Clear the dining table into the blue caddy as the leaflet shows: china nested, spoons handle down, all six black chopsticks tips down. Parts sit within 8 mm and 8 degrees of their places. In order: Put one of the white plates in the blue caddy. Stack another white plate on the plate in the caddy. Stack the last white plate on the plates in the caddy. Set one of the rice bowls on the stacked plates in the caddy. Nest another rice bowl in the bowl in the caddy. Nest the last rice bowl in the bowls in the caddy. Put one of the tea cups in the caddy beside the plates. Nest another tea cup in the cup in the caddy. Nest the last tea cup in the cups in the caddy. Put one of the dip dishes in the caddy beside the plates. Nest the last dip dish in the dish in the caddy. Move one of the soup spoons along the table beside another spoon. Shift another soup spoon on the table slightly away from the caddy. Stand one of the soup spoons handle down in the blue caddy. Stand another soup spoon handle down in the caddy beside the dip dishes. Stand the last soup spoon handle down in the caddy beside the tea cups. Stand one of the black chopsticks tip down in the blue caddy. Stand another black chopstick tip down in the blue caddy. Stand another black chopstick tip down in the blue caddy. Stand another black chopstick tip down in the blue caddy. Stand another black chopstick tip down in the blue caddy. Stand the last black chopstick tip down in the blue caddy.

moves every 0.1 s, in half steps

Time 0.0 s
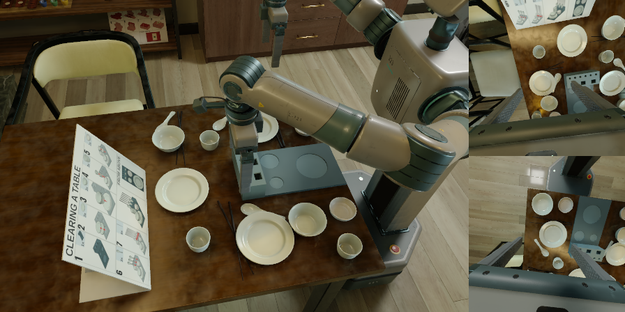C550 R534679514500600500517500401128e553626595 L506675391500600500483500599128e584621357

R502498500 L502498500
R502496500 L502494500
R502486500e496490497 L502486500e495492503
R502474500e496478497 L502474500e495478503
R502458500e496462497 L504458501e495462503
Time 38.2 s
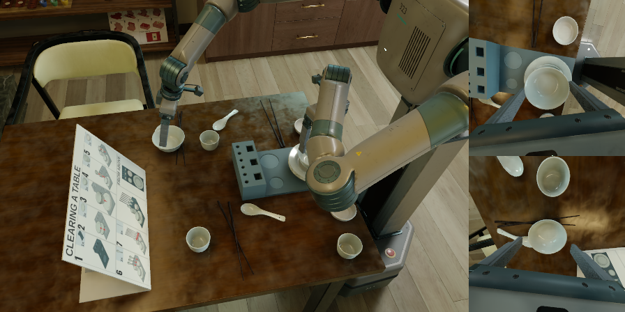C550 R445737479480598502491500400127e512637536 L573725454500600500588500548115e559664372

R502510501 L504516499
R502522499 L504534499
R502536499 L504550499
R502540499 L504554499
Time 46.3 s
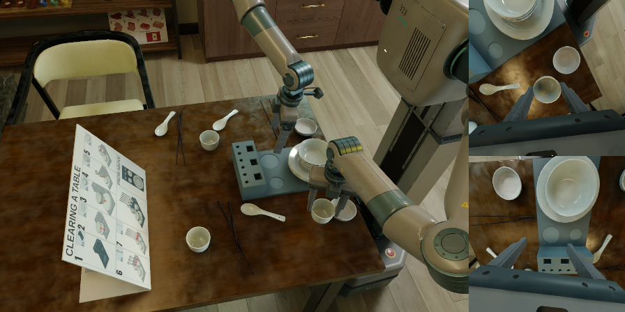C550 R540728463487599501501501400106e511628530 L571735397500600500598500478070e600645321

R364504539498490491493e505472589 L421498608501552502500
R362506539498490491500 L420500610499550502500
R362504539500488492492 L421498608499550502500
R364504539500488492500 L421500608500550500500
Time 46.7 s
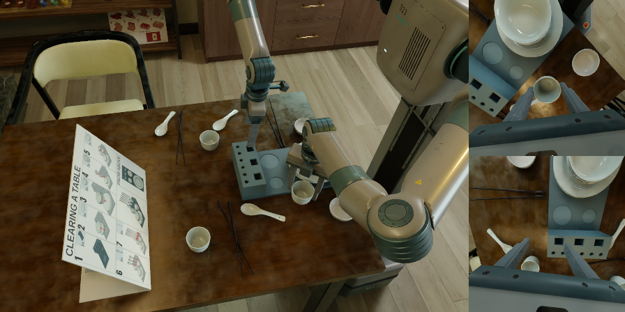C550 R515730469493600501507501400091e511624543 L556735416500600500586500448070e580646335

R364504539500488494500 L423500607500550500500
R364504538498488493500 L427502600502548501500
R369506537500490494500 L434504591501544502500e428496589
R384516533500490494500 L451510569501534502500
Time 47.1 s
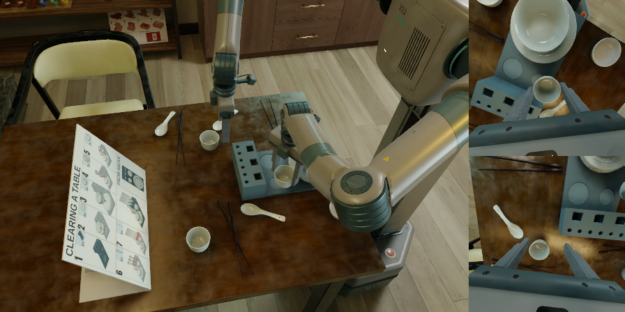C550 R493731475498600500513500401091e512625549 L544736431500600500569500428070e565646350

R407526527499492496497 L467514549501524502500
R439534518 L483512524
R468534509
R487524502 L499502504
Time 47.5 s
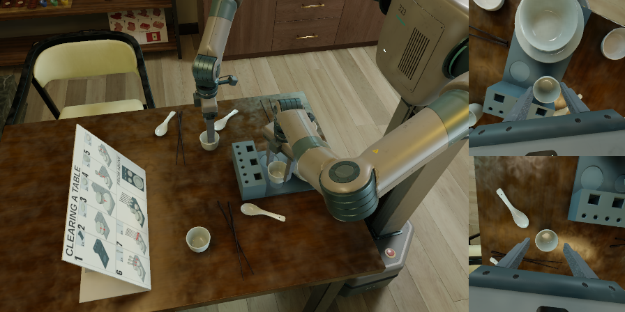C550 R483736478500600500516500401088e512629548 L540738436500600500564500423070e561646356

hold
hold
hold
hold
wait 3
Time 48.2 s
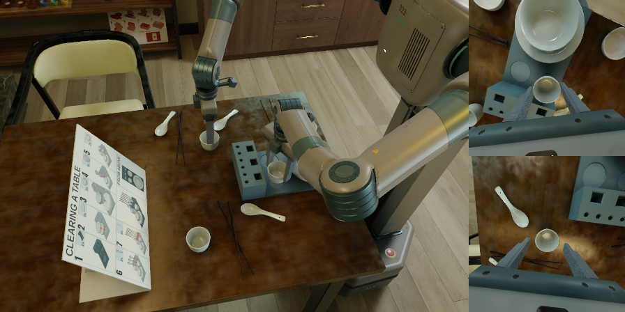C550 R482737478500600500516500401088e512631548 L540738436500600500564501423070e561647357

L502498499
R502496499 L503498497
hold
hold
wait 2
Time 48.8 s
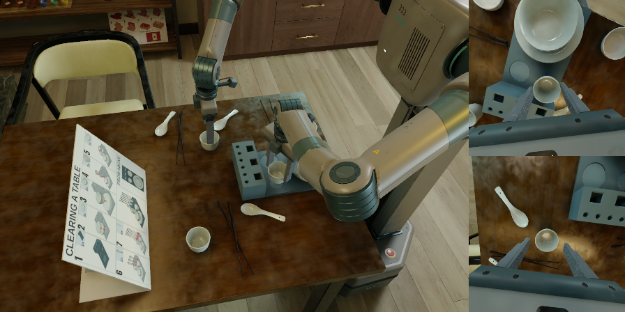C550 R482737477500600500516500401088e512631548 L541738435500600500564501423070e561647356

R502512499 L502508501498500499500
R504524499501498498500 L504516501
R504538499 L504524501
R504542499 L504524501
